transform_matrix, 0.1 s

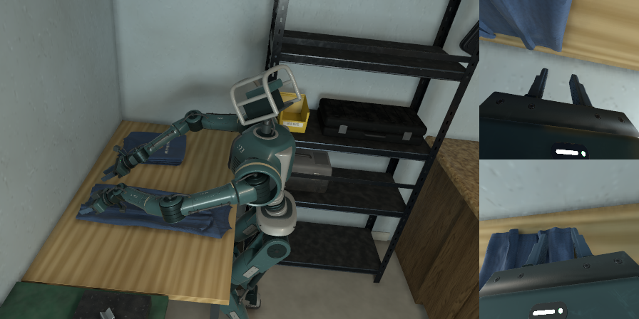R 742 -101 882, 80 12 -58, 15 -99 1, 44. L 744 138 887, 82 -7 -57, 9 100 0, 42. Base. Camera 136 1362 2025, -1 -83 -55, -99 -5 9
right matrix: 0.574 0.151 0.804 0.742 0.096 -0.988 0.117 -0.101 0.813 0.010 -0.582 0.882; gripper: 0.044
left matrix: -0.566 0.090 0.819 0.744 0.052 0.996 -0.073 0.138 -0.823 0.002 -0.569 0.887; gripper: 0.042
base: 0.000 0.000 0.000

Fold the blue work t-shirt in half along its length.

right matrix: 0.576 0.143 0.805 0.748 0.091 -0.990 0.111 -0.106 0.813 0.010 -0.583 0.877
left matrix: -0.567 0.090 0.819 0.749 0.053 0.996 -0.073 0.135 -0.822 0.002 -0.569 0.881
